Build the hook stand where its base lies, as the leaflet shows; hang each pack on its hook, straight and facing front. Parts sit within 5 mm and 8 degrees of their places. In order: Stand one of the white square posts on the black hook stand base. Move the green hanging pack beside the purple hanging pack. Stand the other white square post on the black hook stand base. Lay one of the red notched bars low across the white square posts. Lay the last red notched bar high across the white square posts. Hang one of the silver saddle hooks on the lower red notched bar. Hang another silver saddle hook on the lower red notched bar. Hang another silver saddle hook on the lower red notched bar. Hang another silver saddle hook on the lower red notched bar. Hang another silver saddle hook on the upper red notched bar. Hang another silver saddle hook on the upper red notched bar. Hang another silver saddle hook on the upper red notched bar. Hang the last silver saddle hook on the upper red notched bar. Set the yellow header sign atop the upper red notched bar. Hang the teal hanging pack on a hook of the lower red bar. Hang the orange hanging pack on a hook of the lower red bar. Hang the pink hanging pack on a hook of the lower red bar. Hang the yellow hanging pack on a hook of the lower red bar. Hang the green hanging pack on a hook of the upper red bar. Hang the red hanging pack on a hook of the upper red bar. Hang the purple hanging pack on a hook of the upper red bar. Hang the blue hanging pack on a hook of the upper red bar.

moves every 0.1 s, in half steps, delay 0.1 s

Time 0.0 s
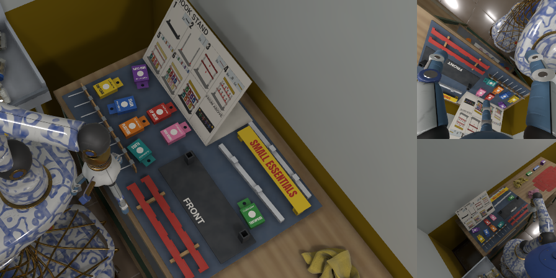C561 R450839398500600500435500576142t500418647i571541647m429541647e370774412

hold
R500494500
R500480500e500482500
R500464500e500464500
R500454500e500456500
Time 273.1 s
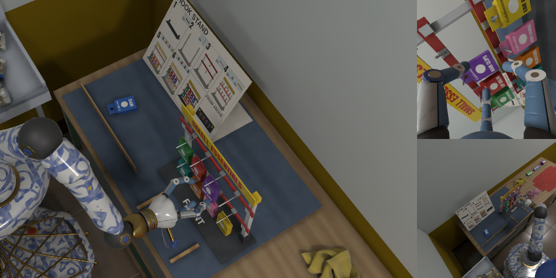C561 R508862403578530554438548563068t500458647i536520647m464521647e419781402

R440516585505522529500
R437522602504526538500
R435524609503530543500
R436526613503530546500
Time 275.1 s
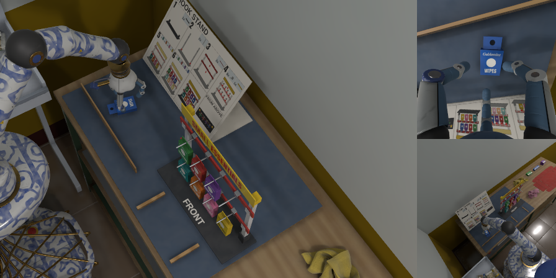C561 R451899506502600499518501598068t500458647i536520647m464521647e402785466

hold
hold
hold
hold
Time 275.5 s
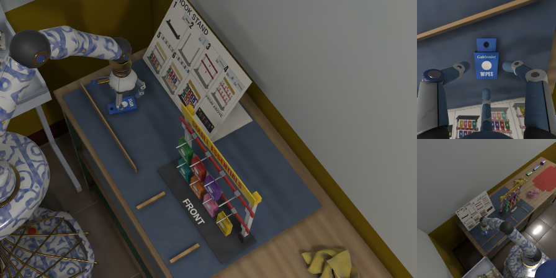C561 R451900507500600499521501598068t500458647i536520647m464521647e403786467

R502514499501498502500
R502530499
R502536499
R500532500
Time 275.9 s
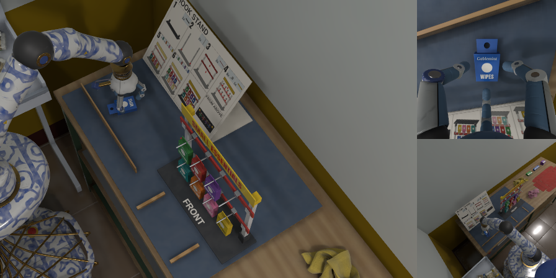C561 R451904507499600499520501598068t500458647i536520647m464521647e404788468

R500528500
R500524500
R500514500
hold
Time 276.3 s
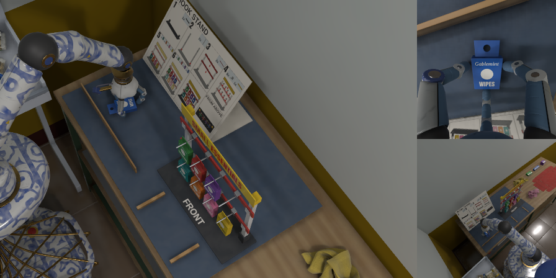C561 R451910507499600499520501598068t500458647i536520647m464521647e406791469

hold
Rt500503500i497499500m503498500
Rt500505500i495498500m505497500
hold
Rt500505500i495497500m505497500
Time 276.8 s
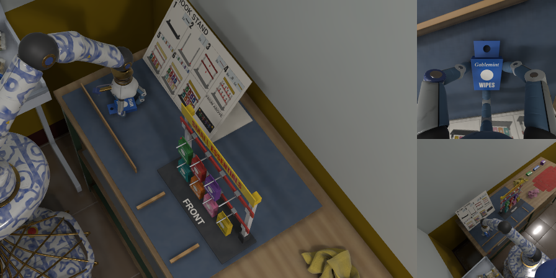C561 R451910507499600499520501598062t500461647i534520647m466519647e407792470

Rt500501500i499499500m501499500
Rt500504499i495497498m505497498
Rt500504499i493496498m506496498
Rt500505499m507496498
Rt500505499
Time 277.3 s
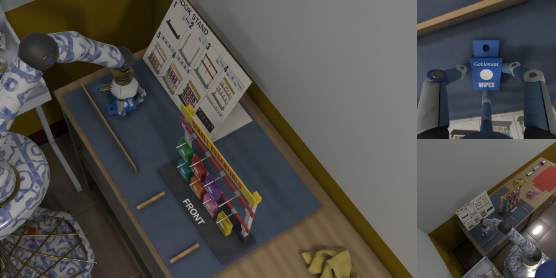C561 R451910507499600499520501598057t500463647i532519647m469518646e407792470

hold
Ri494496499m505498499
R499496498
R501478494501498502500
R505458486504500505500e494476479
R514454466509508508500
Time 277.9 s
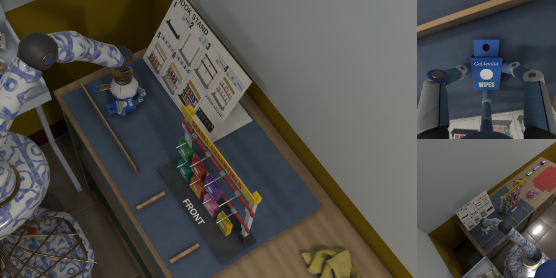C561 R451909507499600500520501598057t500463647i532519647m469518646e406790469

R523460444514520515500
R535464415519536521500
R543468393524548524500i494495498
R547472385528556523500
